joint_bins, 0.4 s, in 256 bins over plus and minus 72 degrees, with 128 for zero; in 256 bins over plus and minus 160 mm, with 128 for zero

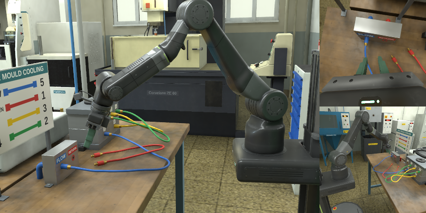R joints -24 48 73 -10 38 23, 696 192 136, 38 5 -92, 14 -99 0, 30. Torso joints 519. Base. Camera 278 1255 527, 14 -96 -23, -99 -14 -3

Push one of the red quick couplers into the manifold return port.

145 120 138 154 122 69 78 128 128 128 128
